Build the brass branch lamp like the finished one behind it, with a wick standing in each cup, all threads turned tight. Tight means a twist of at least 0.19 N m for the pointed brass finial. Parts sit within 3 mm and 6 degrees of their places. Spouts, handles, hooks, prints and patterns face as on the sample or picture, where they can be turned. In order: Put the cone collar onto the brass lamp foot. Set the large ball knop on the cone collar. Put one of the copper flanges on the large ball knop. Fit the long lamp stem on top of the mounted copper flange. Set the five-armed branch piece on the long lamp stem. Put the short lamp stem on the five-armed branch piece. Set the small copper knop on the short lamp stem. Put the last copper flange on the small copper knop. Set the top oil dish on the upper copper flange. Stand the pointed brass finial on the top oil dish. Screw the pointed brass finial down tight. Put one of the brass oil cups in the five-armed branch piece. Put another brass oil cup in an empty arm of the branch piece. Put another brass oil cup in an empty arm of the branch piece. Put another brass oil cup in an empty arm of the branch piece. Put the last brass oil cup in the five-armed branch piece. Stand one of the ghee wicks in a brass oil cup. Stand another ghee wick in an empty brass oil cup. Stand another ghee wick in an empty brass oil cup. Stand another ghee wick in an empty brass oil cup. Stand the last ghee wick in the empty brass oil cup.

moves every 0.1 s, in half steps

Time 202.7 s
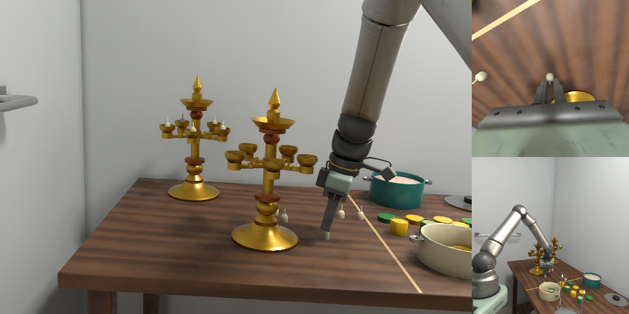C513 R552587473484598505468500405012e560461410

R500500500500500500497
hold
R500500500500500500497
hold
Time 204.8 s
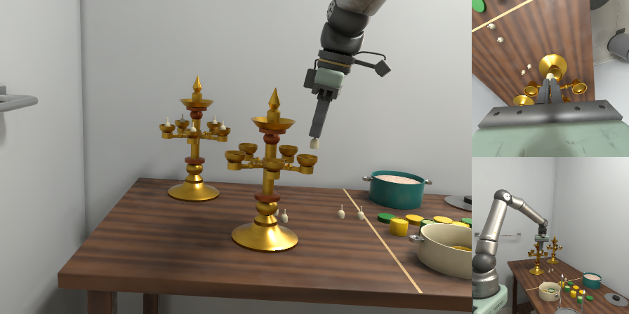C513 R539536464484599505472500404003e570442382

R482506490
hold
hold
hold
hold
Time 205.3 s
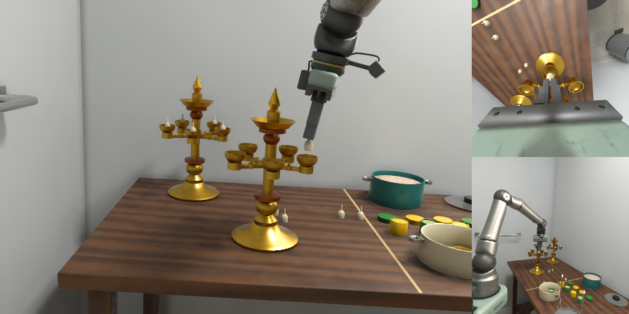C513 R536537463483599504473500404003e569442381

R500506500
R499514498
R499520498
R500522500
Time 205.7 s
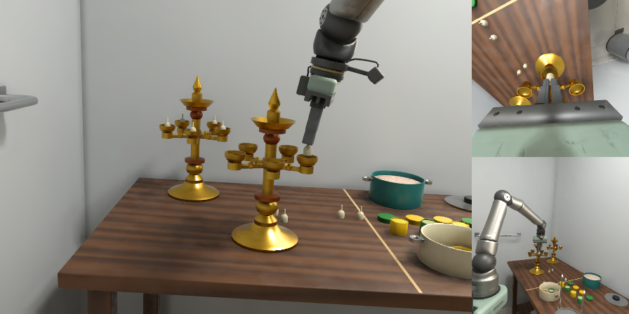C513 R536539463483599504473499404003e568443382

R501520502
R502514499
R500508500
R500504500502500499513
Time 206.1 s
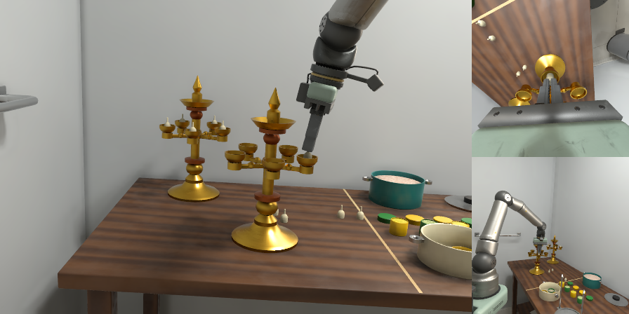C513 R536543463483599504473500404003e567443383

hold
R500500500
hold
hold
hold
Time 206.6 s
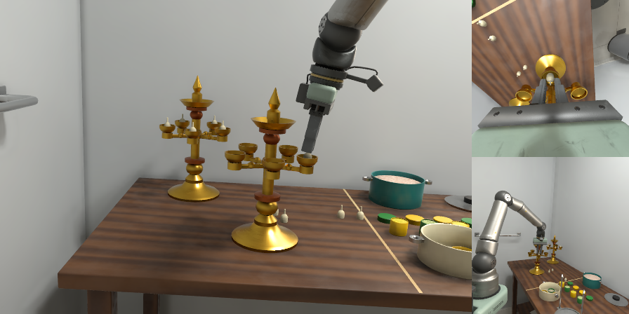C513 R536543463484599505473500404016e567443383

R504484502
R513470509
R532464525501502502500
R550468542498506501500
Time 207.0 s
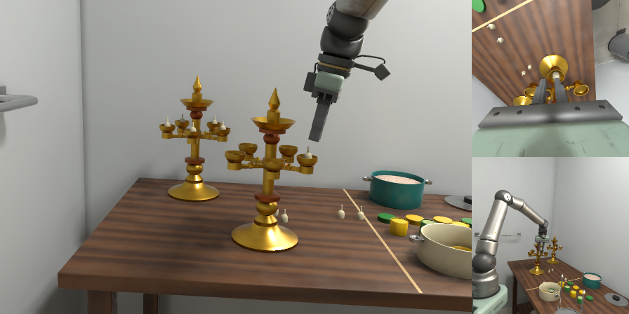C513 R541537467483598505472500404016e569443383

R564484556498506501500
R569508565500506500504e491518546
R568528566e488526555
R564542564500504500500
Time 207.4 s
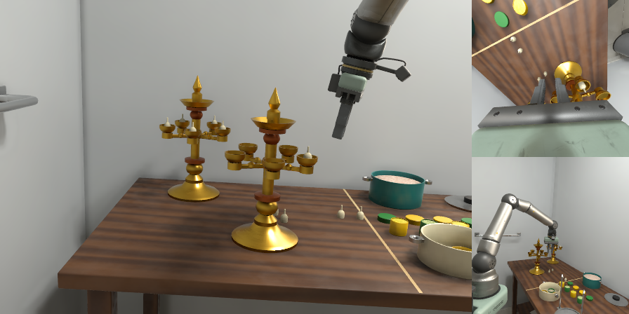C513 R556539481483598505468500405020e569446392

R560554561500504500500
R555562557502504499500
R550568553502504499500
R548572553
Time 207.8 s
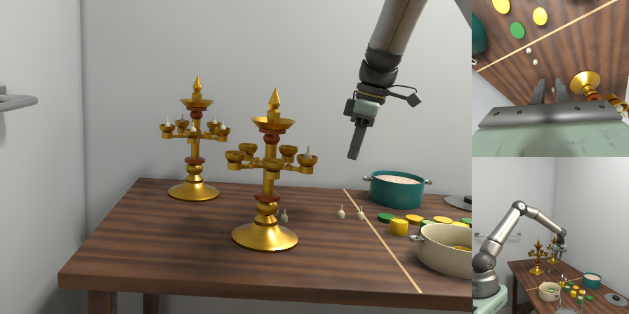C513 R567552492484599506465500406020e569455407

R545574549500502500500
R543576546
R538574542503502501500e508552557
R532568536
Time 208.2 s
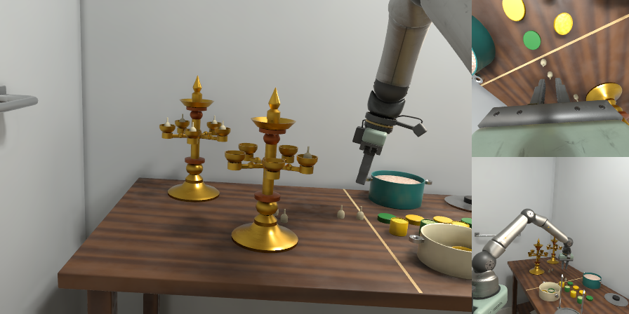C513 R577570503484598506464500407020e571466421

R522550524500502500500
R513532513
R505516504
R501504502
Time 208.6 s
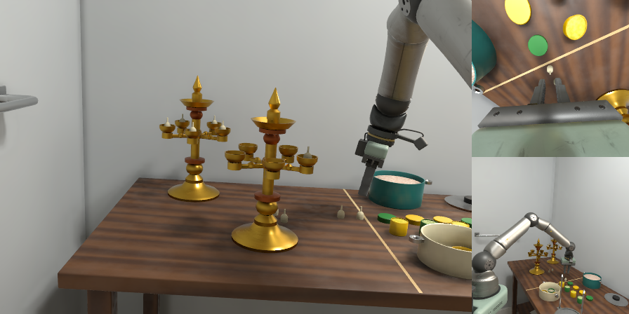C513 R580576506484598506463500407020e572472427

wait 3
R500506500
R500512500
R498522501
R498528501
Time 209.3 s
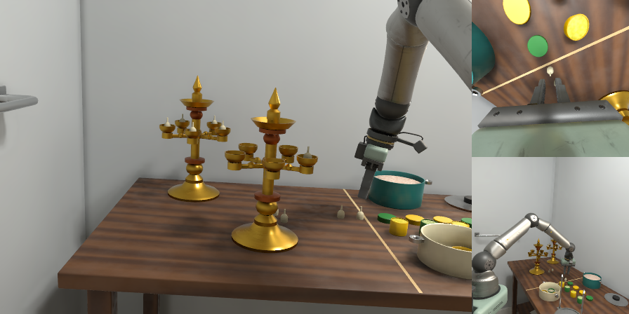C513 R580579506484598506463500407020e572473428

R498530501
R499528498
R500524500
R500518500
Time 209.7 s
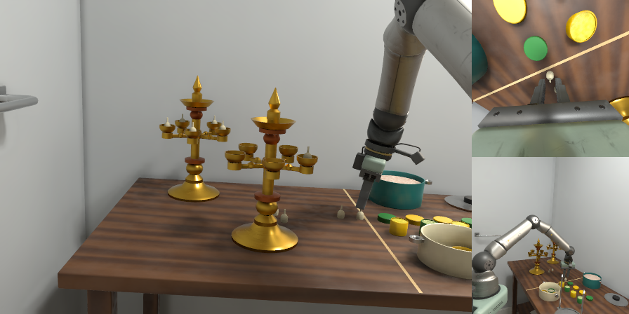C513 R579585506484598506463500407020e572476430

R500510500
R500504500
R500502500
R500500500500500500497
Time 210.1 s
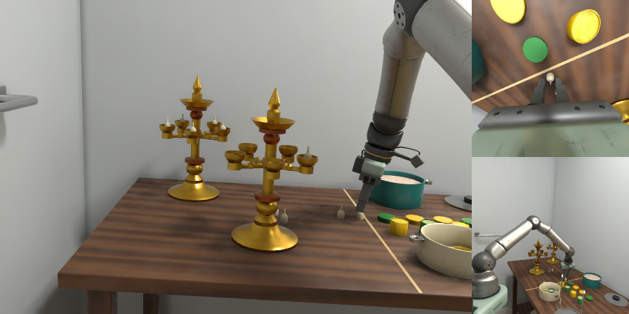C513 R579587506484598506463500407020e572477431

hold
R500500500500500500497
R500500500500500500497
hold
